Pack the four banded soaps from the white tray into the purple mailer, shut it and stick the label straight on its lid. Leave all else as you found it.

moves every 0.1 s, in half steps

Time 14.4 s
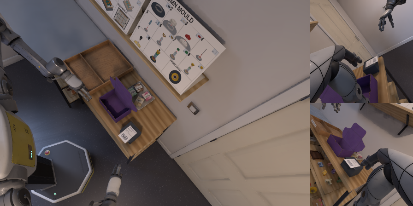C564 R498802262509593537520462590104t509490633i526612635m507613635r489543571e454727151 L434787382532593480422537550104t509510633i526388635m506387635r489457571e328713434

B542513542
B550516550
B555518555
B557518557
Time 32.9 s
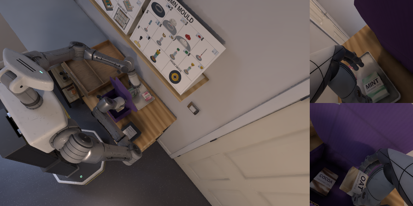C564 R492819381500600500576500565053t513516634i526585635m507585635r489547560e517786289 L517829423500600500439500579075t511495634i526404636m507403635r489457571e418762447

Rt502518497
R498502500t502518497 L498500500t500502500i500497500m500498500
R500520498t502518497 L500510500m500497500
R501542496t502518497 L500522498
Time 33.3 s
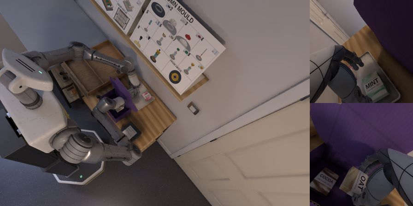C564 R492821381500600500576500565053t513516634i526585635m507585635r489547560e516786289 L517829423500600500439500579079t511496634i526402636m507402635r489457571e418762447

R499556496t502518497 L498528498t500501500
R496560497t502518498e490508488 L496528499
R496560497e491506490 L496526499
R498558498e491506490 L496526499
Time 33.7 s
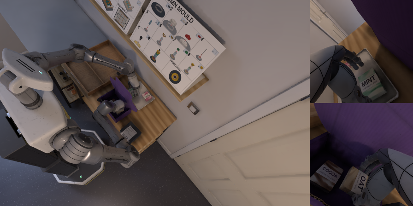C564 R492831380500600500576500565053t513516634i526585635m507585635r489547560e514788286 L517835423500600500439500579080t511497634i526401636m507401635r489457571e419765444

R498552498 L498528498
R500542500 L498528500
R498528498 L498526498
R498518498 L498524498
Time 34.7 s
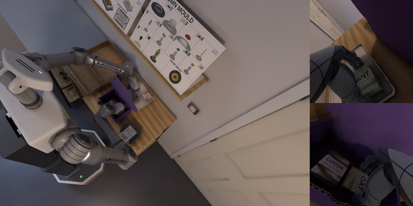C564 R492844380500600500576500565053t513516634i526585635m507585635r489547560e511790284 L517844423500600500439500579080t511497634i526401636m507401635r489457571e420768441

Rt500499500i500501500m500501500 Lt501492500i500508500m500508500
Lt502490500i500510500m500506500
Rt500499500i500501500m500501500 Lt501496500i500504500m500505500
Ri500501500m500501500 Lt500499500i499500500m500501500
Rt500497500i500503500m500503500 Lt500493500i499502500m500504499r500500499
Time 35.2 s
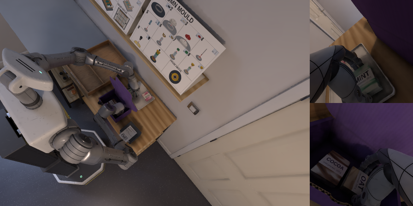C564 R492844380500600500576500565057t513514634i526587635m507587635r489547560e511791284 L517844423500600500439500579068t512492634i526407636m507408636r489457571e420768441

Rt499494500i500506500m500506500r500498503 Lt501486500i499506500m500506499r500500497
Ri500506500m500506500r500497507 Lt501482499i500508500m500508499
Rr500497507 Lt501483499r500500497
Rt500499500r500498507 Lt501482498i500509499m500510498r500500497
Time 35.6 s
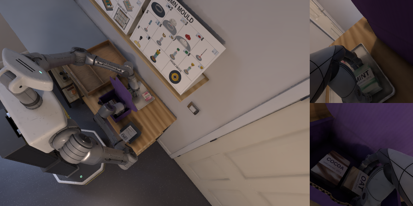C564 R492844380500600500576500565069t512508634i526593635m507594635r489544567e511791284 L517844423500600500439500579065t512490634i526408636m507408635r489456567e420768441

Lt501482498r500500497
R498494498i499500500r500500503 L498494500t501483498r500500497
R498468498 L498468500t501482499m500509499r500499497
R498438498r500500501e518486513 L496438499t501482498r500499497e496472526
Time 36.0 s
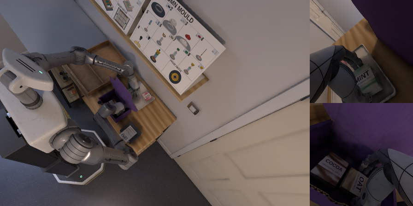C564 R492842380500600500576500565069t512508634i525593635m507594635r489543571e512790284 L517842423500600500439500579065t512490634i526409635m507409635r489456564e420767442

R498420500e523482518 L491418503t501482498i499508500r500499497
R498414500e523482520 L482416513498496500500t501482498m499509499r500499498
R503412494500498500500e524480514 L460428534496490497500t501482499
R509416483500494498500e531472499 L438444555494486497500t501482499i499509500r500498499
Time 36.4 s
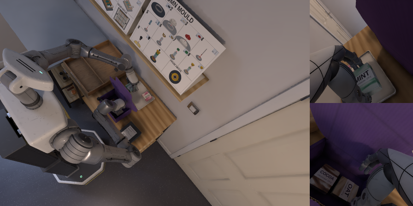C564 R492823379500600501575499566069t512508634i525593635m507594635r489543571e516787286 L512825428502600499435502576065t512490634i526408635m507408635r489455561e413761450

R527436458507482497500e545456447 L420462568492482497500t501482499
R544460430511472496500e555436388 L415470573491480494500t501482499
R559478413513466494500e550418348 L413476573491480494500t500482499
R562488405515464494500e535400336 L413476573490478496500t500482499
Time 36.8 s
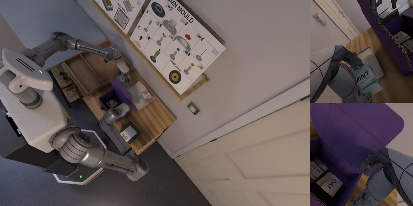C564 R502815366503600509561492579069t512508634i525593635m507594635r489543571e526775267 L495819442506600494426508566065t512490634i526409636m507409635r489453560e391758459

R562494405517462495500e522386333 L407478570490476496500t500482498
R562496409517462495500e509378345 L404480563491474494500t500482498
R564494419515462494500 L401482544491470494500t500482498
R566496432513462496500 L401484522491466494500t500482499
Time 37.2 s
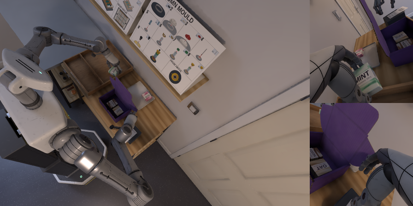C564 R513814351503598519541482590069t512508634i525593635m507594635r489543571e529752237 L478815453511599490416515552065t512490634i526409636m507409635r489453560e367754461

R569498453509460495500 L406490494491464494500t500482499
R571498475507460495500 L414496471491462494500t500482499
R577498503503460496500 L421500452491462494500t500482498
R579498525499460496500 L427500441493462495500t500482498
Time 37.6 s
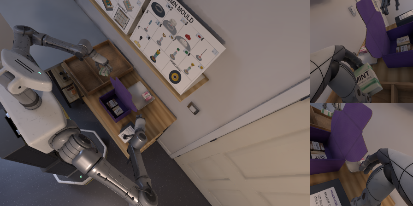C564 R529814347500597523509477597069t512508634i525593635m507594635r489543571e531736231 L458813447519598488405521524065t512490634i526409636m507409635r489453560e343752456

R577498547497460495500 L434502436492462497500t500482498
R575496559495460493500 L442504432492462497500t500482498
R572498567493462493500 L461504431496462499500t500482498
R567500574491462492500 L480504428498460502500t500482499
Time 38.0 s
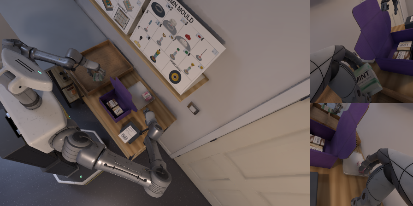C564 R543814358498598520484480597069t512508634i525593635m507594635r489543571e544722251 L449814435523597489403523500065t512490634i526409636m507409635r489453560e326764439

R556506588491462490500e547454656 L506506426499460506500t500482499
R544512603492464488500e532476659 L527508425498460510500t500482499
R522522609492468488500e517500653 L551510423500462512500t500482498
R506526612492474488500 L566510422502462514500t500482498
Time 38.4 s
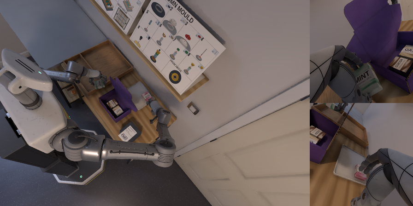C564 R552818380501599514457488589069t512508634i525593635m507594635r489543571e551717282 L455816419518598495406516470065t512490634i526409636m507409635r489453560e334789417

R491528612492476488500 L576508419503464517500t500482498
R485528613494478489500 L577508417501464518500t500482498
R483530613494480487500 L579508418501464518500t500482498
R482530610496482487500 L577506417501464516500t500482498
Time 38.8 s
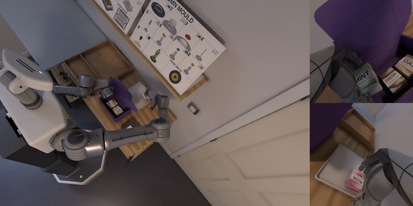C564 R550825404506599510443496582069t512508634i525593635m507594635r489543571e547721311 L470818404507600498416505446065t512490634i526409636m507409635r489453560e362806399

R484526597496484489500 L567504426504470515500t499482499e630516453
R488518575497486491500 L553502440502476512500t499482499e603502481
R490508545499492494500 L530500466501486508500t499482499
L511498486t499482498
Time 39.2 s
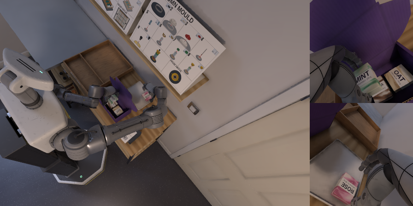C564 R548828417510599509436499577069t512508634i525593635m507594635r489543571e539727329 L479819395500600500424500435065t512490634i526409636m507409635r489453560e382808392

Lt499482498
R497498495500500498500 Lt499482498
R496502497t500498500i500502500m500502500 L498502500t499482498
R498514500t499495500i500505500m500505500 L500522500t499482498
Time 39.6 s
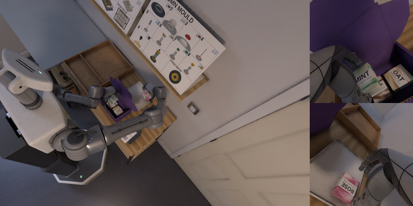C564 R548829417511599509436500577071t511507634i525594635m507595635r489543571e539727329 L479820395500600500424500435065t512490634i526409636m507409635r489453560e383808392

R498528500t499494500i500506500m500506500 L500544500t499482498e483498519
R498534500m500504500 L498558500t499482498e476498522
R498534498t500498500 L496558501t499482498
R496534497 L496552499t499482498
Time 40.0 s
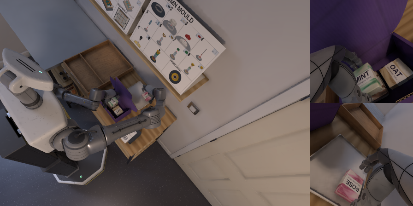C564 R548835417511599509436500577081t511502634i525599635m507600635r489543571e537733330 L480830395499600500424500435065t512490634i526409636m507409635r489453560e378808394

R496534497 L496542497t499482498
R498534498 L498530498t499482498
R498530500 L498518500t499482498
R498520500 L498508500t499482498
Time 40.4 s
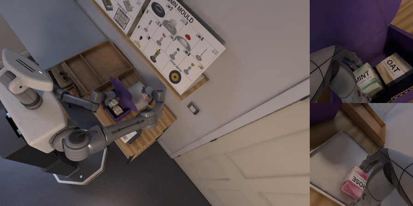C564 R548843417510599509436500577081t511502634i525600635m507600635r489543571e534741331 L479837395500600500424500435065t512490634i526409636m507409635r489453560e376808393

Lt499482499
R496498497 Lt499482499
Lt499482498
Rt500501500i500498500m500498500 Lt499486499i500506500m500506499
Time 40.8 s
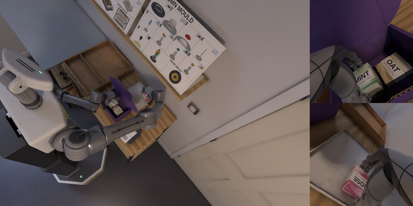C564 R548844417511599509436500577081t511502634i525600635m507600635r489543571e534742331 L479838395500600500424500435065t512490634i526409636m507409635r489453560e376808393

Rt501504500i500494500m500495500 Lt500495500i500502500m500502500
Rt501507500i500491500m500491500 Lt500501500i500499500m500499500
Rt502510500i500494500m500494500
Rt501504500i500495500m500495500 Lt500501500i500499500m500499500
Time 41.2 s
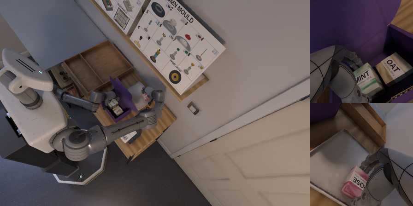C564 R548844417511599509436500577068t512508634i525592635m507592635r489543571e534742331 L479838395500600500424500435068t512492634i526408636m507407635r489453560e376808393

Rt499500500i500499500m500499500 Li500499500m500499500
Rt500506500i500496500m500496500r500500499 Lt500503500i500497500m500497500
Rt500514499i500493500m500494499r500500497 Lt499504500i500496500m500496500
Rt501518499i500491500m500492499 Li500497500m500497500
Rt501517499r500500497 Lt500501500r500502505
R496492497t501518499i499489500m499490499r500500497 L498496500r500503507
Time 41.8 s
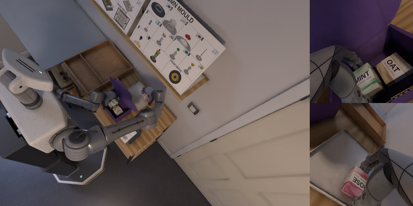C564 R548844417511599509436500577065t512509634i526591635m507591635r489543568e534742331 L479838395500600500424500435076t511496634i526404636m507403635r489454561e376808393

R496466497t501518498r500500497 L498484500t500499500r500503507
R498436498t501519498i499490499r500500497 L498468498r500501506
R500416490502502500500t501519498r500501497 L498456498
R500414474503504505500t501519499r500501497 L498452498r500500503e520496512
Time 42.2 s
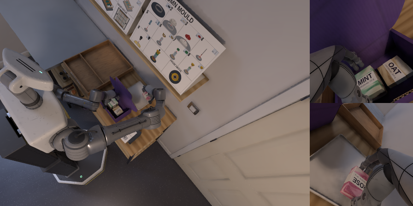C564 R548833416511599509436500577065t512509634i525590635m507590635r489543564e539731328 L479832395500600500424500435076t511495634i526404636m507403635r489456570e377808393

R504426442507510509500t501519498m500491498r500501497 L498450500
R507442412510516514500t501519498r500501498 L498450500
R508458392513520516500t501519498 L493450503500500498500
R510468382515520519500t501519499r500502499 L488450508499500496500
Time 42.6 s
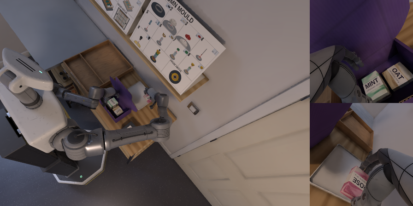C564 R549821402505599515445490583065t512509634i526590635m507590635r489545561e548721307 L479823395501600500424500435076t511495634i526404636m507403635r489457571e380808394

R508474378515520519500t501519499 L477456518493502493500
R504476379517522519500t501519499 L466464531489502490500
R491478385517528517500t501520499 L457474541488500486500
R478482391517532517500t501520499 L452484547487500484500
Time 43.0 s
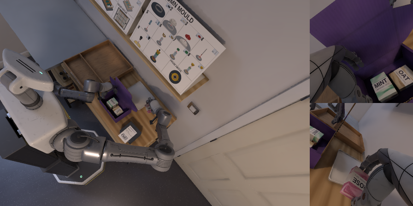C564 R550816378496596526461474588065t512509634i526590635m507590635r489546560e549724274 L474815400508599493424502436076t511495634i526404636m507403635r489457571e373807397

R462486402518534515500t501520499 L450490546485502483500e419488525
R449492417516534511500t501519499 L450490546485502483500e416484527
R440498433515534509500t501519499 L452490545485500483500
R436502445513536506500t501520499 L454492545487500484500
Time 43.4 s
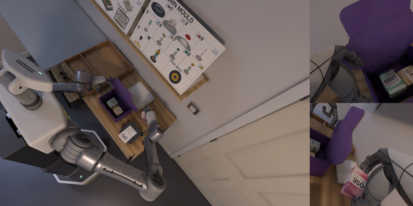C564 R541813361496593538485462591065t512509634i526589635m507590635r489546560e538737244 L465813409519597482423504436076t511495634i526404636m507403635r489457571e356804401

R431504452513536506500t501520499m500492499 L454492545487500484500
R427504453513538506500t501520499 L456492547485500483500
R425504463509540506500t501519499 L461492550484500485500
R425506477503542505500t501519498 L469492554484502485500
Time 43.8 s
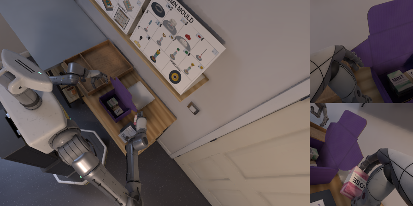C564 R530813353501590545507455589065t512509634i526590635m507590635r489546560e514760224 L457811416528592474423505436076t511495634i526404636m507403635r489457571e340799404

R427506500495542503500t501520498 L484492558484502485500
R432508521489540504500t501520498 L502492563484502485500
R437508540483536505500t501519499 L520494562484502489500
R441510553477534506500t501519499 L533494556485502491500
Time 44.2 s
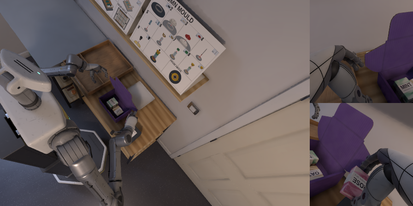C564 R516815354511591539533460585065t512509634i526590635m507590635r489546560e495781228 L456810428536585463423506437076t511495634i526404636m507403635r489457571e336793413

R443508560473532506500t501519499 L540494549489502494500
R445506564473532506500t501520498 L543494544491500494500
R443506563473530506500t501520498e473576652 L545492544490500496500
R443508563472530508500t501519498e470562657 L546492542490502496500
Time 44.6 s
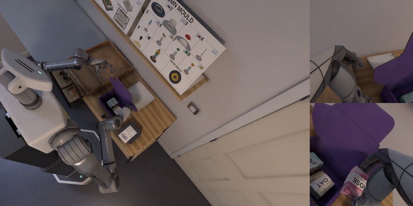C564 R504817367514598517556478580065t512509634i526590635m507590635r489546560e489798254 L466808439539580454422503438076t511495634i526404636m507403635r489457571e343791422

R445508564470530507500t501519499e463550660 L544492542490502496500
R444508566473530506500t501519499e455536661 L542494537490502496500
R450506559475526504500t501519499e456522641 L536494530492500497500
R456504547479522505500t501519498e463510615 L529496523494500497500
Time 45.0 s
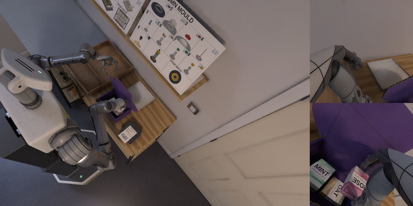C564 R494819379511599496572495569065t512509634i526590635m507590635r489546560e481806283 L475807447540575448421500439076t511495634i526404636m507403635r489457571e352788430

R471502528487514504500t501519498 L516496511
R487498508494506501500t501519498
R498498498t501519499
R501498496t501519499
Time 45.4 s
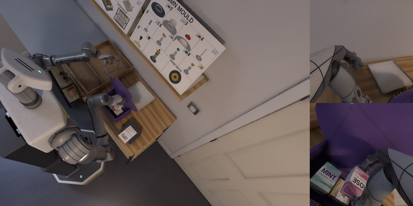C564 R490819382509599489576500565065t512509634i526590635m507590635r489546560e477806292 L477807449541574447421500439076t511495634i526404636m507403635r489457571e354788431

Rt501519499
Rt501519499
Rt501519499
Rt501519499
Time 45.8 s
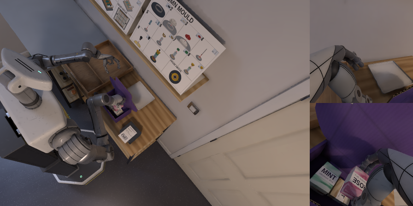C564 R490819382509599489576500565065t512509634i526590635m507590635r489546560e477806292 L477807449541574447421500439076t511495634i526404636m507403635r489457571e354788431

R501500496t501519498
Rt501519498
Rt501519498
Rt501519499 L500498498
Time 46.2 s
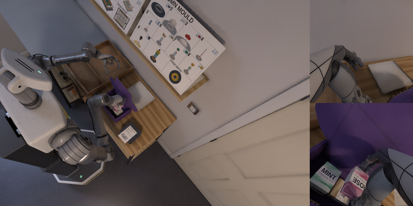C564 R490820382509599489576500565065t512509634i526590635m507590635r489546560e477806292 L477807449541574447421500439076t511495634i526404636m507403635r489457571e354788431

R500506498t501519499 L503498494t500498500i500502500m500503500
R500532498t501519499 L508500487t501494500i500505500m500505500
R499556496t501519499 L516500476t501491500i500509500m500505500
R499566494t501519499 L521500471t501496500i500504500m500505500
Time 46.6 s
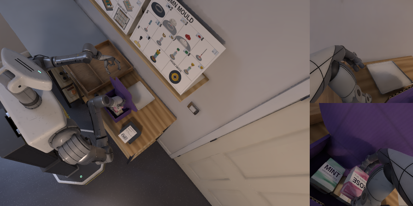C564 R490827382509599489576500565065t512509634i526590635m507590635r489546560e476807290 L479808447541574447421500439063t512489634i526410636m507408635r489457571e355789430

R501562496t501519498 L524500467t501496500i500504500m500505500
R500550498t501519498e501500482 L521502469t500499500i500501500m500501500
R500538498t501519498e504500488 L521502471t500493500i499504500m500502500r500500499
R498528498t501519499e504500490 L518500477t500499500i500502500m500502500r499500500
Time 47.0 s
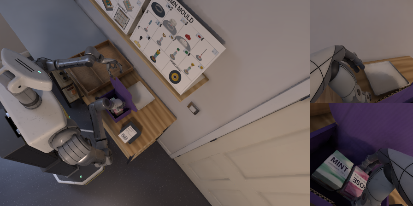C564 R491838382509599489576500565065t512509634i526590635m507590635r489546560e476807286 L484808441541574447421500439056t513485634i525413636m507411635r489457571e360792428

R499522496t501519499 L513498482t500498500r499500500
R499514496t501519499 L506498489t500501500r500500501
Rt501519499
Rt501519499
Rt501519499 L500498498
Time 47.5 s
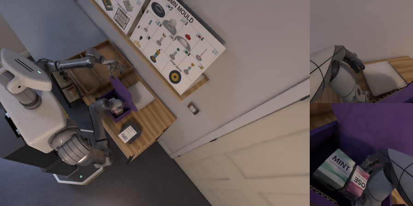C564 R490839382510599489576499565065t512509634i525590635m507590635r489546560e476807285 L485808440541574447421500439055t513485634i526414636m507413635r489457572e361793427

Rt501519499
Rt501519499
Rt501520499 L501498496
Rt501520499
Rt501519499 L501498496
Rt501519499
Rt501519499
Rt501519499
Rt501519499 L491500492
Rt501519499 L480506487
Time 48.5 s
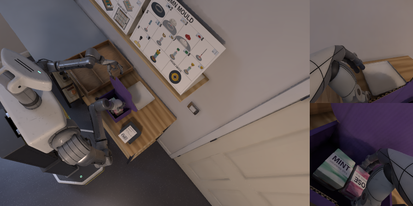C564 R490839382510599490576499565065t512509634i525589635m507590635r489546560e476807285 L485808439541574447421500439055t513485634i526414636m507413635r489457572e361793426

Rt501519499 L469510477
Rt501519499 L467516466
Rt501520499 L469512452
Rt501520499 L477506443
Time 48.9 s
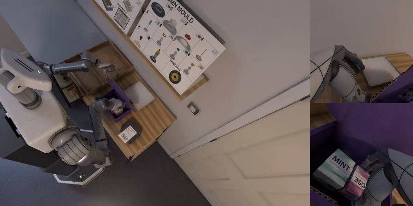C564 R490839382510599489576500565065t512509634i525589635m507590635r489546560e476807285 L478811432541574447421500439054t513484634i526414636m507413635r489457572e354795421

Rt501519499 L488498439t500501500
Rt501519499 L500494437
Rt501519499 L512494439t499503500
Rt501519499 L522492443t499504500
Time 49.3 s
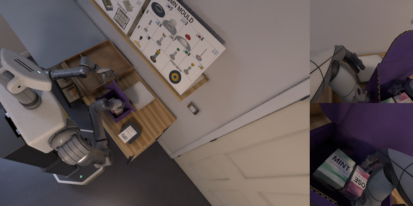C564 R490839382510599489576500565065t512509634i525589635m507590635r489546560e476807285 L478811420541575447421500439053t513483634i526414636m507413635r489457572e354799414

Rt501520499 L530494452
Rt501520499 L535494463t499504500
Rt501520499 L533496475
Rt501519499 L531496483t500501500
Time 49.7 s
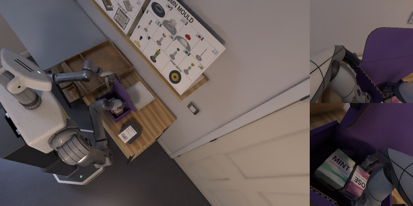C564 R490839382510599489576500565065t512509634i525589635m507590635r489546560e476807285 L484810415541574447421500439058t512487634i526414636m507413635r489457572e360802410

Rt501519499 L526498488
Rt501519499 L522500491t500499500
Rt501520499 L515500494t500498500
Rt501520499
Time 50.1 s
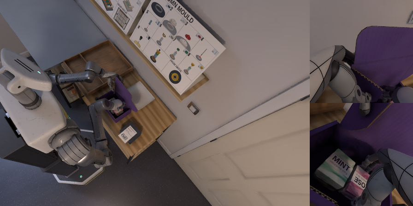C564 R490839382510599490576499565065t512509634i525589635m507590635r489546560e476807285 L488810413541574447421500439058t512488634i526414636m507413635r489457572e365802410

Rt501520499 Lt500497501
Rt501519499 L500498498500500500500
Rt501519499 Lt501496500
Rt501519499
